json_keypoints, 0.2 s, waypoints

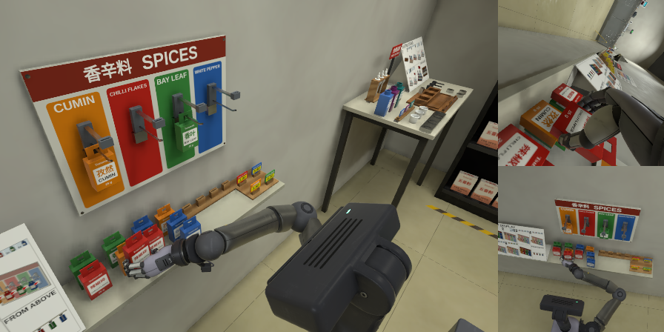R 537 93 869, 90 10 -42, -11 99 0, 54, tips 13 4 104, 18 70 105, 4 71 105, -11 71 102. Base. Camera 32 271 1522, 53 -61 -58, -73 -68 4
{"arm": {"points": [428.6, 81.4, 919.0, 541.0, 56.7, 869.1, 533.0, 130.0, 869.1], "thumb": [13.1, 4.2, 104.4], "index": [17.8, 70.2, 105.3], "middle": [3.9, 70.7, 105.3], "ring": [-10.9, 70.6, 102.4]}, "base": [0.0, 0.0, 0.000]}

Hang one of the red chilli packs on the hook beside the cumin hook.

{"arm": {"points": [422.9, 49.0, 987.5, 533.8, 27.6, 937.5, 529.4, 86.6, 937.5], "thumb": [12.6, 14.2, 104.4], "index": [17.7, 64.4, 105.2], "middle": [3.9, 68.4, 105.1], "ring": [-10.7, 69.2, 102.3]}, "base": [0.1, 0.0, 0.000]}
